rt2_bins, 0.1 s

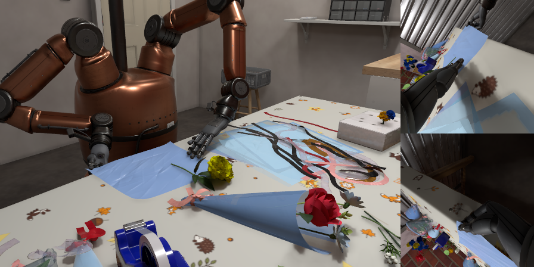R 312 -347 747, 75 -59 30, 24 -18 -96, 0, tips 12 34 106, 14 43 105, 5 37 58, -8 35 51. L 450 -33 733, 2 -9 -100, -8 99 -9, 24, tips 47 -87 63, 23 -121 81, 4 -128 86, -15 -123 81. Camera 1054 -745 1148, -62 70 -35, 74 67 1

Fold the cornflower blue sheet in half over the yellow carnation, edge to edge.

0 128 128 128 128 128 128 255 128 128 128 128 128 128 128 128 128 128 128 128 128 128 128 128 128 128 186 128 128 128 128 128 128 128 128 128 128 128 128
